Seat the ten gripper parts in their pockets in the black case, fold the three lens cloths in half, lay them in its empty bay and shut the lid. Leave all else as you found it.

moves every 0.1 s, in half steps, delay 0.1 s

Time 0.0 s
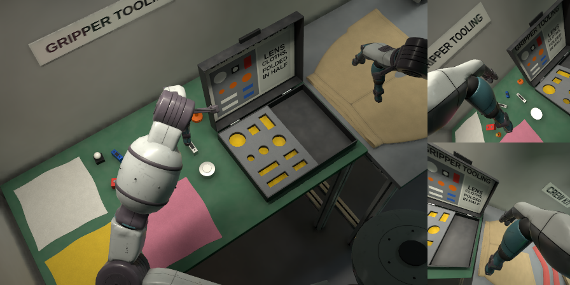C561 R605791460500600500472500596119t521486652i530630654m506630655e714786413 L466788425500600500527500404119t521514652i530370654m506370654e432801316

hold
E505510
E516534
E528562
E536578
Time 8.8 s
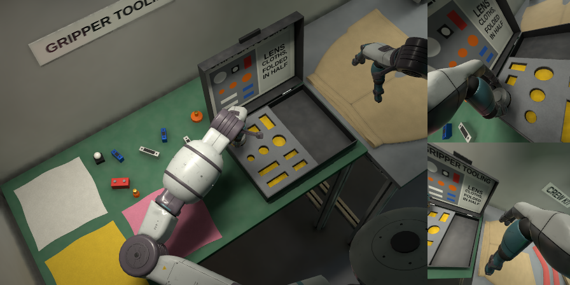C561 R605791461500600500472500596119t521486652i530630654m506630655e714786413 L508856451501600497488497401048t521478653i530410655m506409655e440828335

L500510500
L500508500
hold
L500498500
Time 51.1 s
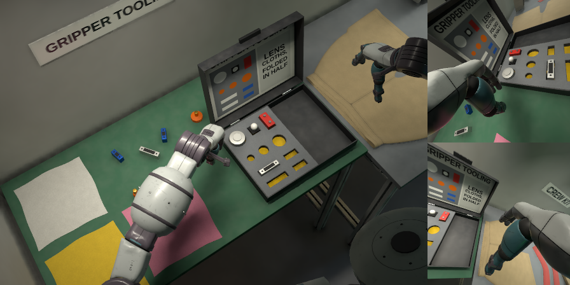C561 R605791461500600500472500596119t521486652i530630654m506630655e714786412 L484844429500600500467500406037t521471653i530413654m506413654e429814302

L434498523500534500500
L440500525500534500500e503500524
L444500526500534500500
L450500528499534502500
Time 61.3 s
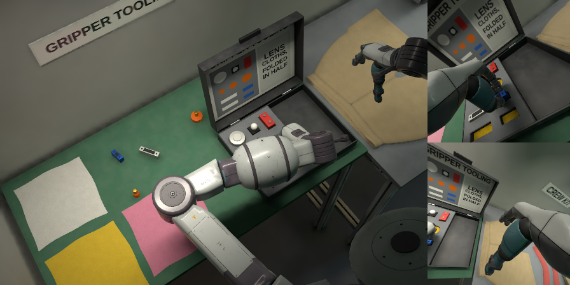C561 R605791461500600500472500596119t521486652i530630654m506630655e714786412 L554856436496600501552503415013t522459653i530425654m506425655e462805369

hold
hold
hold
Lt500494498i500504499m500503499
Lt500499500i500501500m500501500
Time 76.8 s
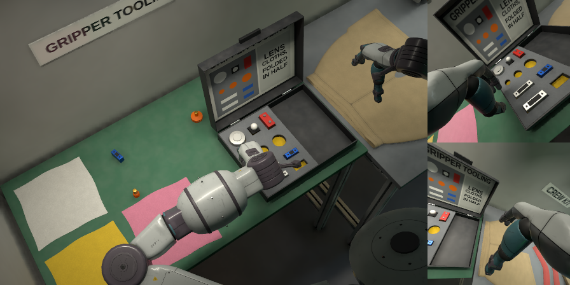C561 R605791460500600500472500596119t521486652i530630654m506630655e714786412 L514845413500600500533500406038t521471653i529413655m506413654e432805314

L410498513501524498500e481510408
L409498515501524498500
L409496515501524498500
L409500515501524498500
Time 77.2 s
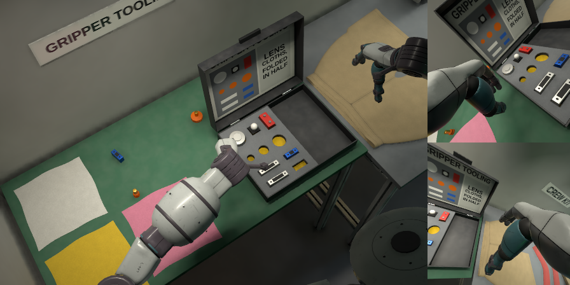C561 R605791460500600500472500596119t521486652i530630654m506630655e714786412 L495844416500600500516500401038t521472653i529413655m506413654e429808298

L409498518501524498500
L408500519500524500500
L409498520500524500500
L409500520502524501500
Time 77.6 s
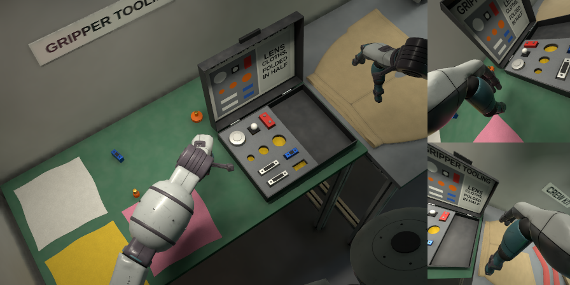C561 R605791460500600500472500596119t521486652i530630654m506630655e714786412 L476844420500600499498499400038t521472653i529413655m506413654e428810290

L411500519502524501500e499498486
L411500519500524500500
L409498520500524500500
L407502521500524500500
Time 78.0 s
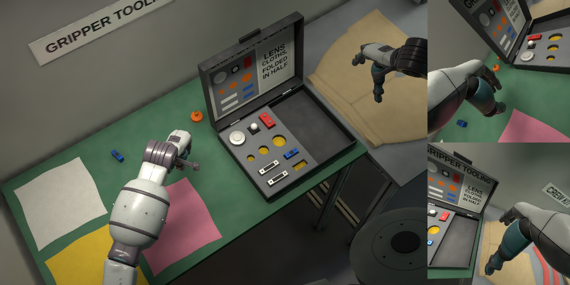C561 R605791460500600500472500596119t521486652i530630654m506630655e714786412 L458844424500600500480500402038t521472653i529413655m506413654e428810290

L405504522500524500500
L407502524500524500500
L407506524502524501500e502496541
L406506525502524501500
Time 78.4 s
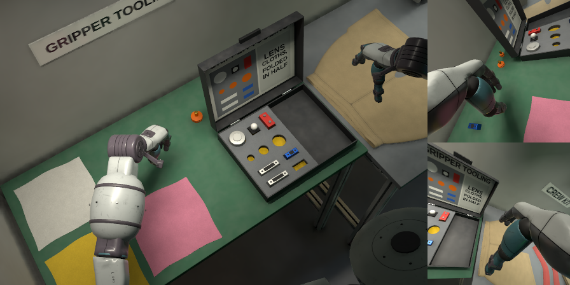C561 R605791460500600500472500596119t521486652i530630654m506630655e714786412 L438844429500600500463500407038t521472653i529413655m506413654e428811296

L407506524502524501500
L411510525499524502500
L414512524499524502500
L420516524499524502500
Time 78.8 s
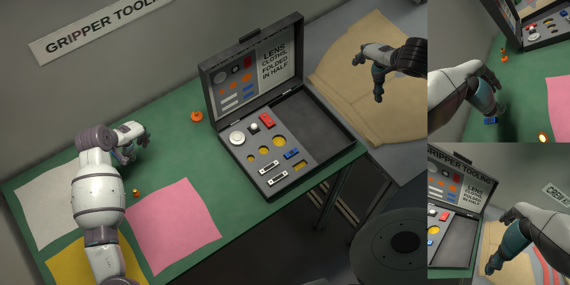C561 R605791460500600500472500596119t521486652i530630654m506630655e714786413 L419846434501600500447501415039t521472653i529413655m506413654e430811309

L425522521500524503500
L434530520500520503500
L452536514497514503500e520498564
L469536508497510503500
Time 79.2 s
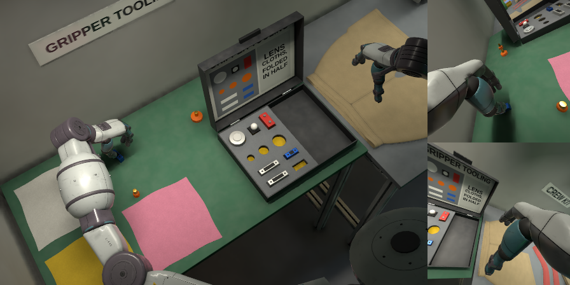C561 R605791461500600500472500596119t521486652i530630654m506630655e714786412 L404851438501600501434502425039t521472653i529413655m506413654e435812325

L485520503
L494508500
hold
hold
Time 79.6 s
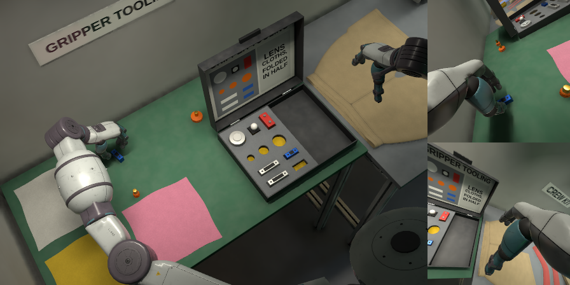C561 R605791460500600500472500596119t521486652i530630654m506630655e714786412 L401855438500600500432500427039t521472653i529413655m506413654e436813327

hold
L500512500
L500524500
L500536500
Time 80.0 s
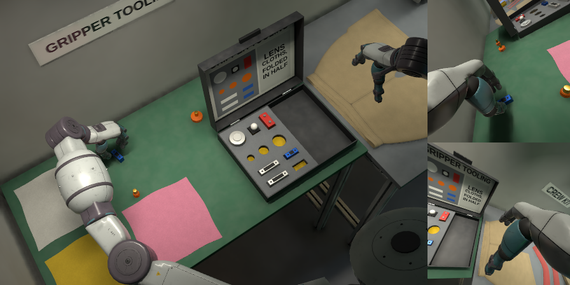C561 R605791461500600500472500596119t521486652i530630654m506630655e714786412 L401857439500600500432500427039t521472653i529413655m506413654e435814327

L502540501
L502536501
L500524500
L500510500
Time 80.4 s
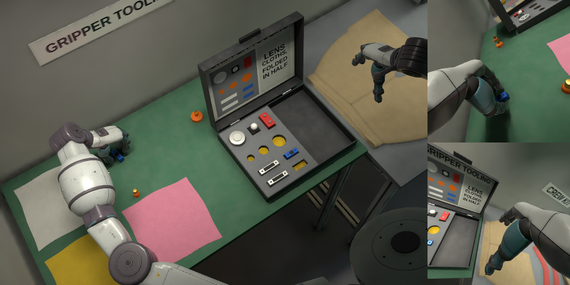C561 R605791461500600500472500596119t521486652i530630654m506630655e714786412 L401864439500600500432500427039t521472653i529413655m506413654e435817327

hold
hold
Lt500496500i500502500m500501500
Lt500493500i500505500m500505500
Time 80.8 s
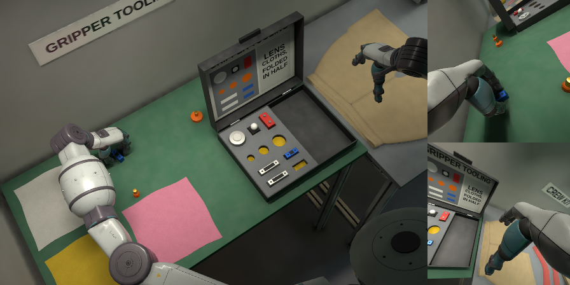C561 R605791461500600500472500596119t521486652i530630654m506630655e714786412 L401865439500600500432500427038t521471653i529413655m506413654e435817327

Li500505500
Lt500494500i500506500m500505500
Lt500495500i500506500m500505500
Lt500495500i500506500m500505500
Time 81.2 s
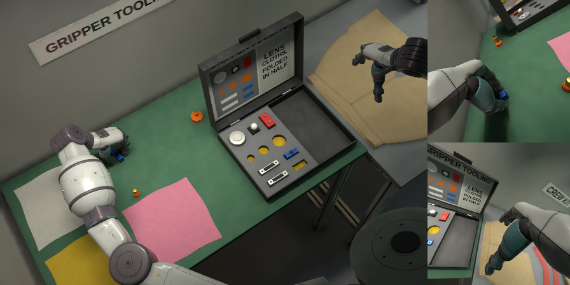C561 R605791461500600500472500596119t521486652i530630654m506630655e714786412 L401865439500600500432500427021t521462653i529421655m506420654e435817327

Lt500495500i500506500m500505500
Lt500495500i500506500m500505500
Lt500500499i500503500m499505500
Lt500498499m499500500
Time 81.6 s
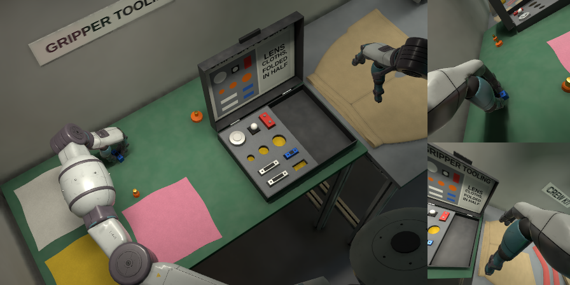C561 R605791461500600500472500596119t521486652i530630654m506630655e714786412 L401865439500600500432500427015t521460654i529425655m506424655e435817327

Lt501493498i500505498m500500499
Lt501487497i500507498m500501499
Lt501486496i500508497m501503498
hold
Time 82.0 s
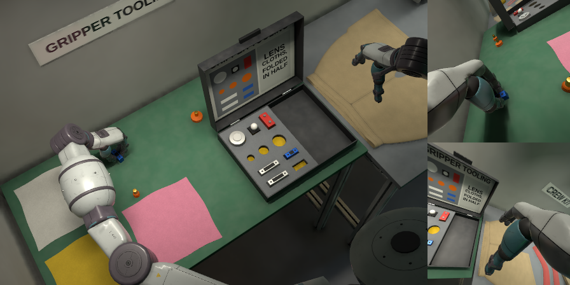C561 R605791460500600500472500596119t521486652i530630654m506630655e714786412 L401865439500600500432500427014t521459653i530426655m506424654e435817327

Li500509497
Lm500504499
hold
L500496500
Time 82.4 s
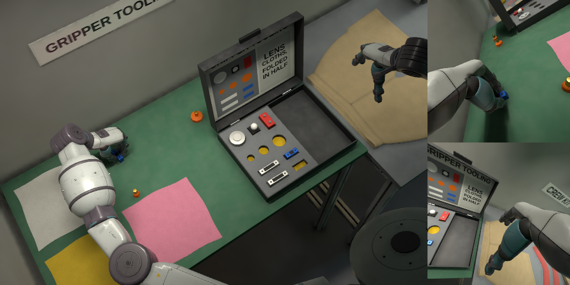C561 R605791461500600500472500596119t521486652i530630654m506630655e714786412 L401865439500600500432500427013t521458653i530426655m506424654e435817327

L500474500
L503450500
L511438496500494500500e494472482
L522438492500486500500
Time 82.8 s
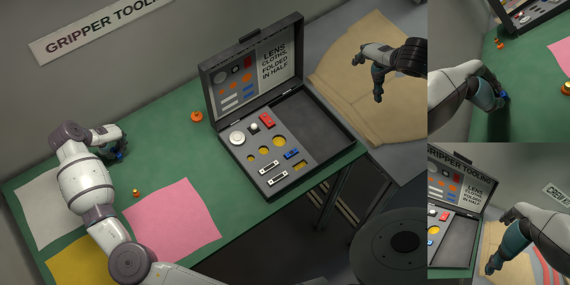C561 R605791461500600500472500596119t521486652i530630654m506630655e714786412 L402857439500600500433500426013t521458653i530426655m506424654e435814326

L551446483500478500500
L582460475500474500500
L594474472501474498500
L593484476501476498500e485494419
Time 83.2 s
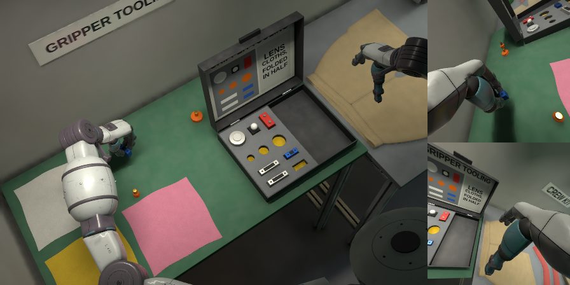C561 R605791460500600500472500596119t521486652i530630654m506630655e714786412 L418847434499600500449499414013t521458653i530426655m506424654e430812309

L591492482501478498500
L591494485501478498500
L589496484501478498500
L589494484500478497500
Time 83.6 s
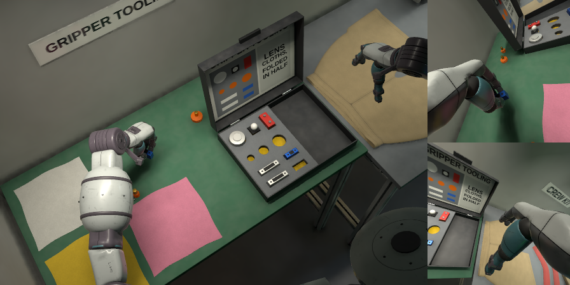C561 R605791461500600500472500596119t521486652i530630654m506630655e714786412 L435846431499600500462499408013t521458653i530426655m506424654e429811297

L591494485500480497500
L593494486501480498500e498492477
L594496488501478498500e498490480
L593494489501478498500t502489497
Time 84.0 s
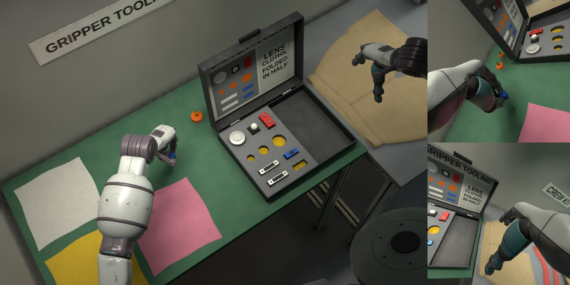C561 R605791461500600500472500596119t521486652i530630654m506630655e714786413 L454845428499600500477500403013t521458653i530426655m506424654e428810292

L593496489501480498500
L594498491498480499500
L594498491498478499500
L593498492500478500500
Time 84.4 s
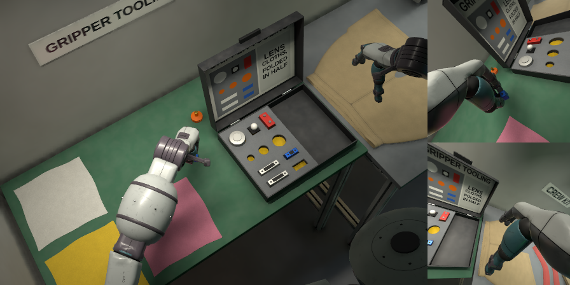C561 R605791461500600500472500596119t521486652i530630654m506630655e714786413 L476844425500600500494500400014t521459653i530426655m506424654e428809295

L595498493500480500500e503490534
L595498493500480500500e505486544
L593498495500478500500e507488553
L592500496500478500500e513488566
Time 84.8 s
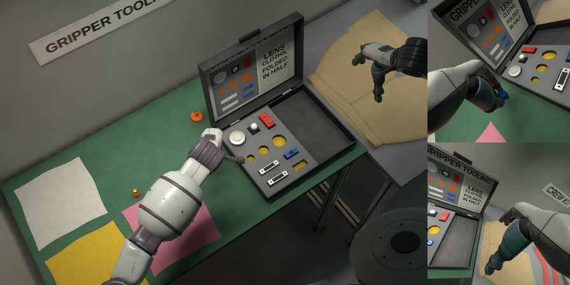C561 R605791460500600500472500596119t521486652i530630654m506630655e714786413 L493844424500600500508500400013t521459653i530426655m506424654e429807304

L593498498500480500500e516488574
L595500496500482500500e521486581
L595502496500482500500e524484583
L596502497499482502500e531480594
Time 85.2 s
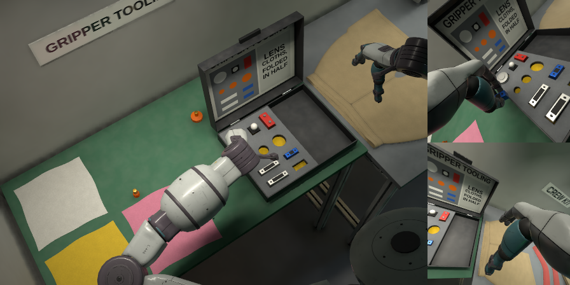C561 R605791461501600500472501596119t521486652i530630654m506630655e714786412 L513844423500600501522501402013t521459653i530426655m506424654e433805319

L598500499499482502500
L598506499497480500500
L595502502500480500500
L594506501500482500500e557484603
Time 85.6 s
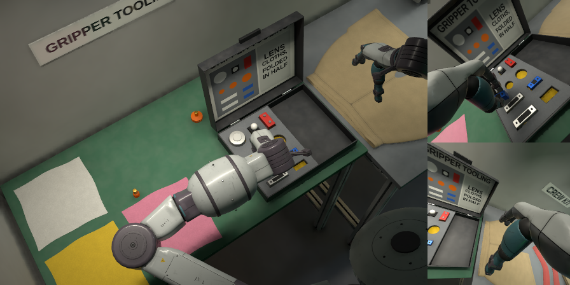C561 R605791461500600500472500596119t521486652i530630654m506630655e714786412 L533845423500600500536500407013t521459653i530426655m506424654e442802341

L592506502500482500500e565480602
L588508504499482502500e568484599
L583512507499482502500e575488594
L574520508500484500500e570476578
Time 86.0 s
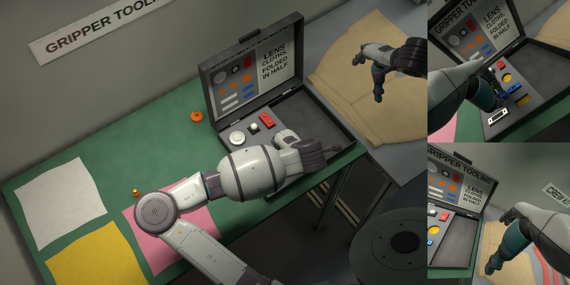C561 R605791461501600500472501596119t521486652i530630654m506630655e714786413 L552847424500600500548500412013t521459653i530426655m506424654e456799361

L557524506500488500500e556466555
L537530503500492500500e536484535
L516518503m500505498e521496518
hold
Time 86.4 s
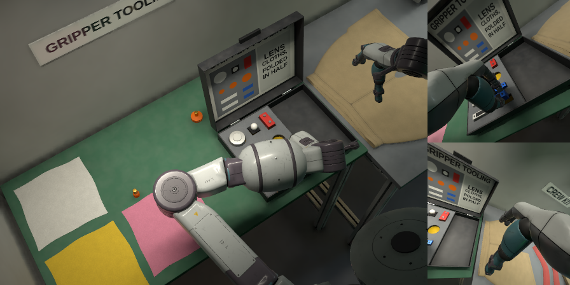C561 R605791461500600500472500596119t521486652i530630654m506630655e714786413 L561852425500600500554500416013t521459653i530426655m506424654e464795370

L500500500
L501500498500500500500
hold
hold
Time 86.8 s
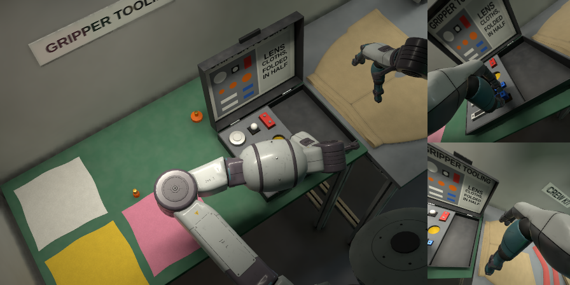C561 R605791461500600500472500596119t521486652i530630654m506630655e714786413 L561852425500600500554500416013t521459653i530426655m506424654e464795370

hold
L500504500503498503500
L503508500503496505500e512490510
L506512500503496505500e518484513
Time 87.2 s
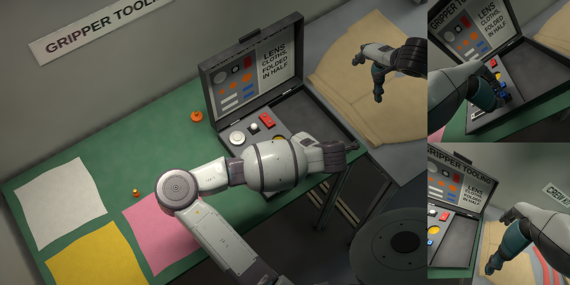C561 R605791460500600500472500596119t521486652i530630654m506630655e714786412 L561853425498600501555502416013t521459653i530426655m506424654e465794371

L506510500505496504500e514482509
L501512498e509484502
L498510499e506484500
L498512499e501490498
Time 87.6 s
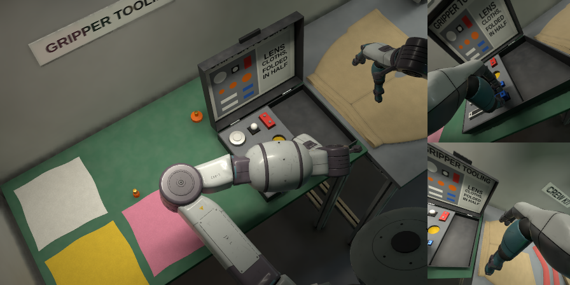C561 R605791461500600500472500596119t521486652i530630654m506630655e714786412 L561855425496600503556505417013t521459653i530426655m506425654e467790372

L500512500e503504503
L500510500e499508502
hold
hold
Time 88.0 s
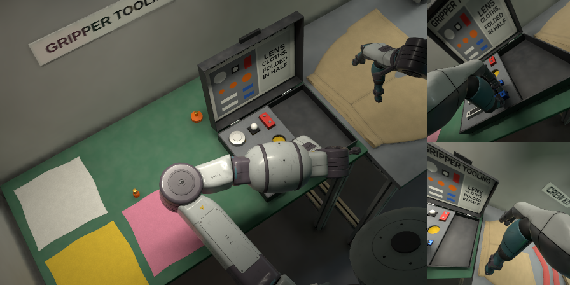C561 R605791461500600500472500596119t521486652i530630654m506630655e714786412 L561857425497600503556505417013t521459653i530426655m506425654e467791372

hold
Lt501494499i500505499m500503499
Lt500499500i500501500m500501500
Lt500501500i500499500m500499500
hold
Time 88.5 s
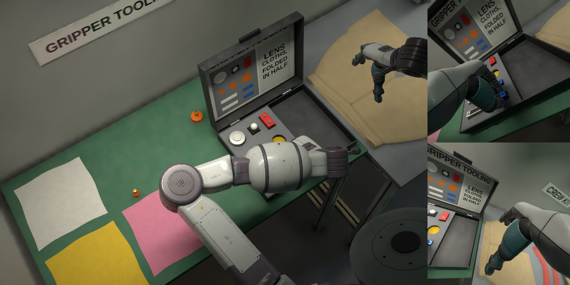C561 R605791461500600500472500596119t521486652i530630654m506630655e714786412 L561857425497600503556505417016t521460654i530425655m506424655e467791372

Li500499500m500498500
Lt500501500i500499500
Lt500504500i500495500m500495500
Lt500506500i500493500m500495500
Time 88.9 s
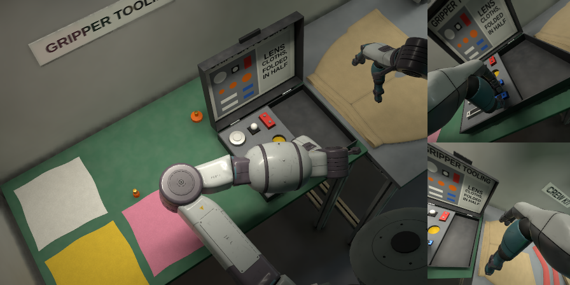C561 R605791461500600500472500596119t521486652i530630654m506630655e714786412 L561857425497600503556505417022t521463653i530421655m506420654e467791372

hold
hold
hold
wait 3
L500476500t500503500i500498500m500498500
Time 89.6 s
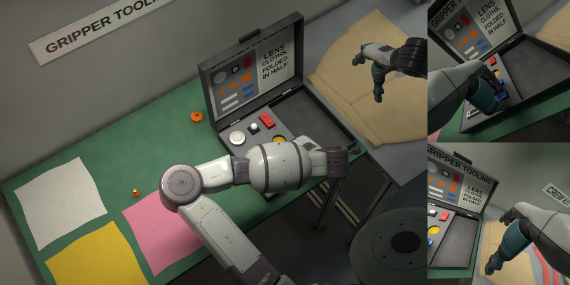C561 R605791461500600500472500596119t521486652i530630654m506630655e714786412 L561857425497600503556505417029t521466653i530417655m506418655e467791372

L497452500m500497500
L485448496498504499500
L464462490497508497500e461480454
L429472482495510496500
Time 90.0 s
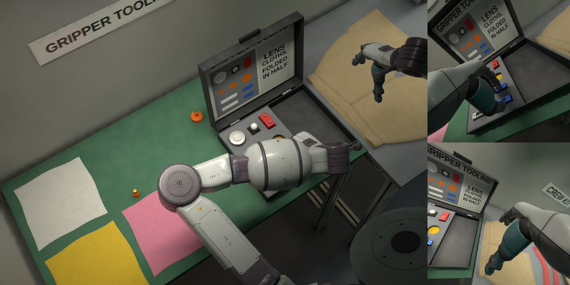C561 R606791461500600500472500596119t521486652i530630654m506630655e714786412 L559849424497600503555504416034t521469653i530415655m506415655e463787367

L404480474495512496500
L395490472495512496500e412518387
L401494474498510496500e425516387
L410496479498508499500
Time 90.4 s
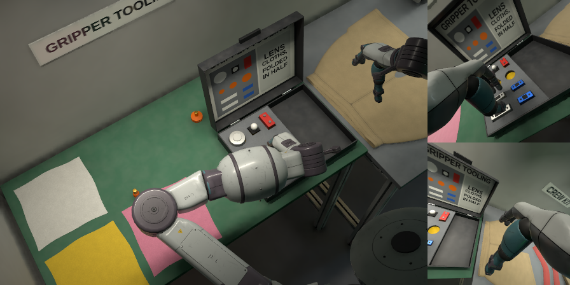C561 R605791460500600500472500596119t521486652i530630654m506630655e714786413 L538845419500600500547500412034t521469653i530415655m506415655e446789344

L412496481500506500500
L412496483500506500500
L411498485500506500500e456522400
L409498486500508500500e464516399
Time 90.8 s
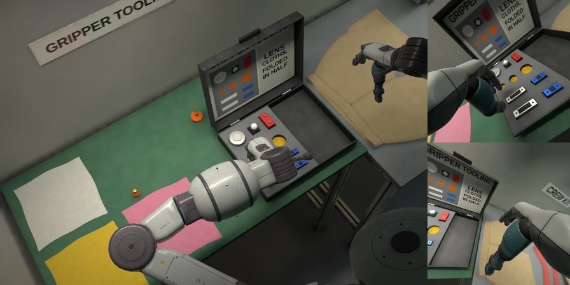C561 R605791461500600500472500596119t521486652i530630654m506630655e714786412 L522845416500600500543500410034t521469653i530415655m506415655e436795324

L409498486500506500500
L409500486500506500500
L410496489500506500500
L408498488500506500500
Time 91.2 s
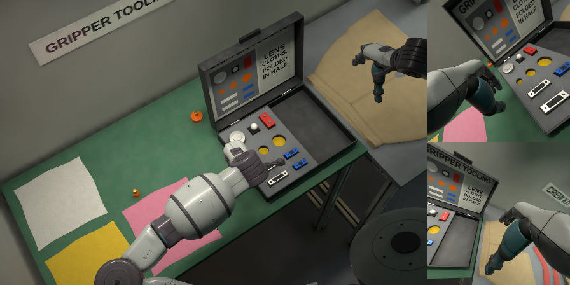C561 R605791461500600500472500596119t521486652i530630654m506630655e714786412 L503844413500600500538500408034t521469653i530415655m506415655e430800304

L408500488500506500500e488518414
L411500488500508500500
L411498488500508500500
L411500488500506500500
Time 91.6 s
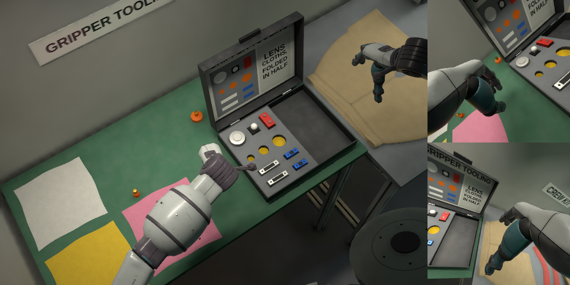C561 R605791460500600500472500596119t521486652i530630654m506630655e714786412 L484844410500600500533500406034t521469653i530415655m506415655e428804287

L407500487501506498500
L407502487501508498500
L402502486500508500500
L402502486500508500500
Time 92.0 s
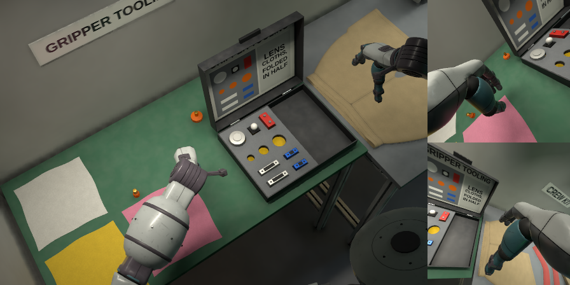C561 R605791460500600500472500596119t521486652i530630654m506630655e714786412 L464844408500600500528500404034t521469653i530415655m506415655e429808275

L401504487502508501500
L404506487502508501500
L405506488500506500500
L410506489500506500500
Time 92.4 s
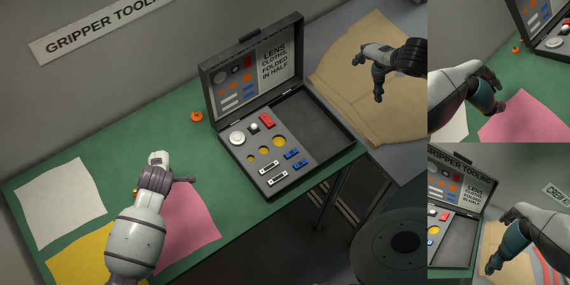C561 R605791460500600500472500596119t521486652i530630654m506630655e714786412 L441845405500600500522500402034t521469653i530415655m506415655e430810267

L415508489500508500500
L424514491500508500500
L434518494502508501500
L451528496
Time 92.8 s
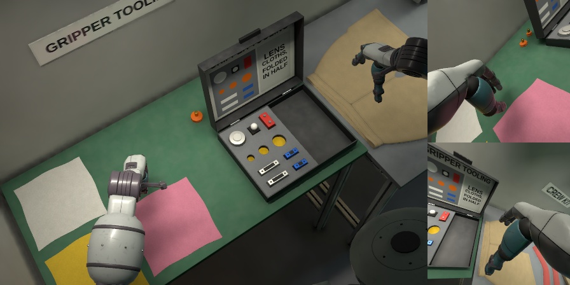C561 R605791460500600500472500596119t521486652i530630654m506630655e714786412 L426847403500600500517500401034t521469653i530415655m506415655e430811264

L469534497
L487524500500502500500
L497508500
hold
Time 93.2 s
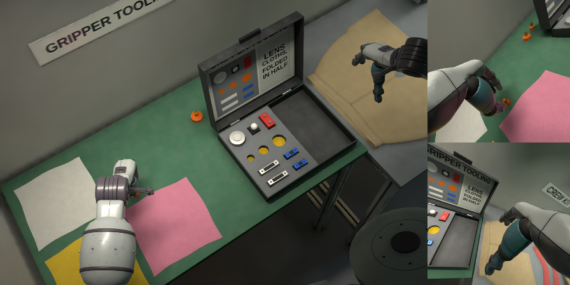C561 R605791461500600500472500596119t521486652i530630654m506630655e714786412 L421852403500600500514500401034t521469653i530415655m506415655e430811263

hold
Lt500502500i499498500m500501499
Lt500511502i498487502m500511493
Lt500526502i495471501m501526473
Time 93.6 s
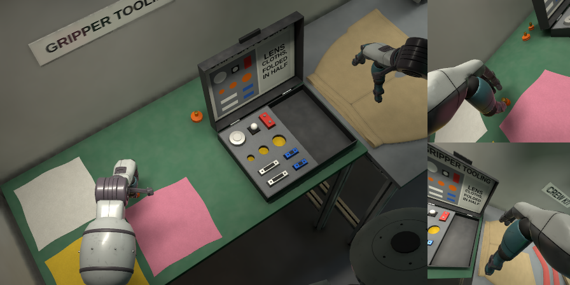C561 R605791461500600500472500596119t521486652i530630654m506630655e714786412 L421852402500600500515500401041t521475654i529407657m506422650e430811263

Lt501533500i494466499m502528454
Lt501532497i494470496m503515453
Lt500521496m502505467
Lt500512498m500501486
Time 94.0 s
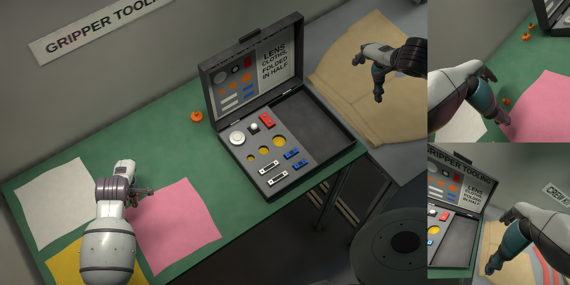C561 R605791461500600500472500596119t521486652i530630654m506630655e714786412 L421852402500600500515500401080t522509653i522373654m508444599e430811263

Li499498499m500502494
hold
Lt500497501i500501500
L500502500t500494502i500503501
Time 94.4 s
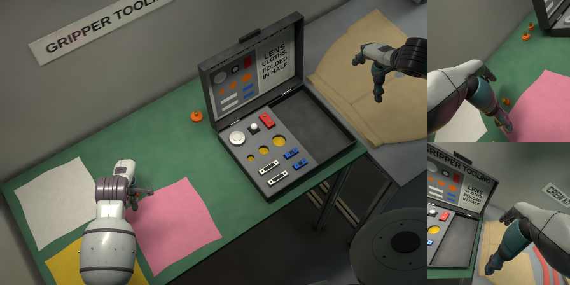C561 R605791461500600500472500596119t521486652i530630654m506630655e714786413 L421852402500600500515500401083t522514652i522374654m508446593e430811263

L500506500t500491502i500505501
L500510500t500490501i500506500
L498512499t500490500i500509500
L498514499t500491499i500509499
